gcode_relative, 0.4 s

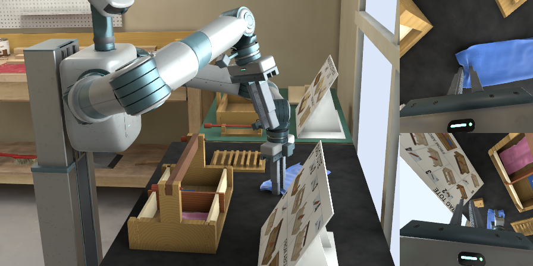R 562 -297 1143, 31 0 -95, -67 71 -22, 18. L 582 1 833, 2 4 -100, 50 87 4, 19. Base. Camera 597 -1638 1559, -15 94 -31, 99 15 -3

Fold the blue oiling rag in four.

T2 G91 G1 X2.8 Y5.8 Z0.1 A1.0 B-0.5 C-0.1 S6.0
